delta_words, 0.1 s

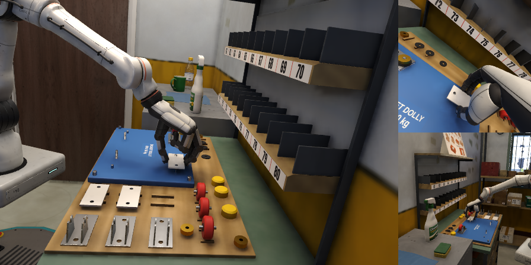R -33 364 823, 2 100 0, 99 -2 11, 44, tips 21 37 176, 33 103 178, 9 103 177, -15 61 80, -31 59 72. Base. Camera 423, 4 31 95, 99 -12 0

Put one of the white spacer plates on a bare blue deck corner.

R down 9 close 15t501521494i499490498m500490497r500500500l501500500 B500500500
